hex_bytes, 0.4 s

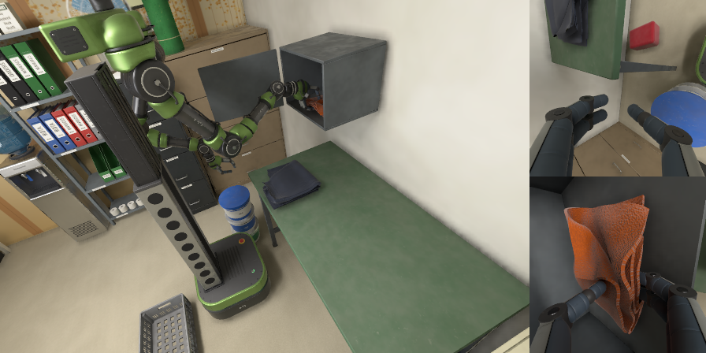R 165 522 1171, 62 74 25, -69 67 -27, 34, tips 0 -25 145, 12 26 145, -12 27 145. L -371 869 1195, 65 72 25, -67 70 -26, 27, tips 0 22 146, 12 -21 147, -12 -21 146. Base. Camera 935, -12 63 77, 98 18 0

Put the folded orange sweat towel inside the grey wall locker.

7FF89B76B800800800FFF8008D77C08007437DB80073E7D9800800800800800800CAA800800800800800800800800800800800800
